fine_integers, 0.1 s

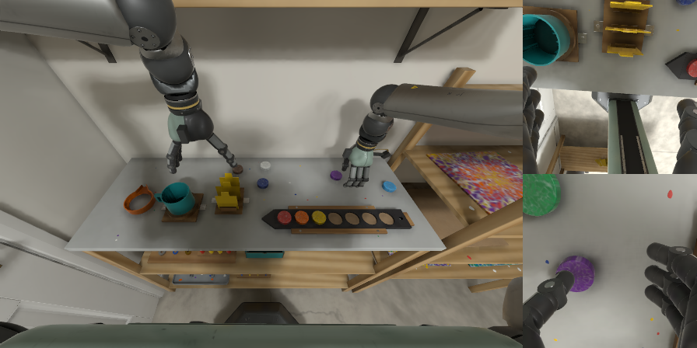R 595 -341 57, -1 1 -100, -100 0 1, 67, tips 0 -44 145, 23 42 147, 0 41 147, -23 42 147. L 461 150 256, 0 0 -100, 0 -100 0, 126, tips 0 76 145, 23 -74 147, 0 -74 147, -23 -74 147. Base. Camera 134 -1 568, 68 0 -74, 0 -100 0
59512,-34150,5683,22258,-22159,-195,6731,0,-4372,14514,2303,4221,14658,0,4129,14699,-2303,4208,14650,46147,15028,25611,-31411,-8,14,12610,0,7574,14486,2303,-7403,14656,0,-7403,14656,-2303,-7403,14656,0,0,0

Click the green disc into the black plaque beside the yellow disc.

62765,-38011,5462,22249,-22162,-83,6793,0,-4323,14512,2303,4232,14650,0,4167,14701,-2303,4256,14624,46186,15021,25551,-31416,-6,30,12610,0,7574,14486,2303,-7403,14656,0,-7403,14656,-2303,-7403,14656,11,2,0
